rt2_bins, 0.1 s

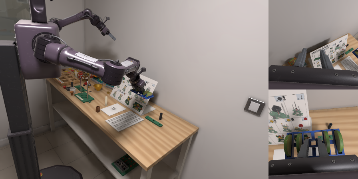R 657 -122 237, 59 17 -79, 28 -96 0, 22. L 619 366 526, 75 -23 -62, -30 -96 0, 37. Base. Camera 49 -1041 721, 47 79 -40, 88 -47 10

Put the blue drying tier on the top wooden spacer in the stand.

0 130 135 133 128 127 129 217 128 128 128 128 128 128 169 128 128 128
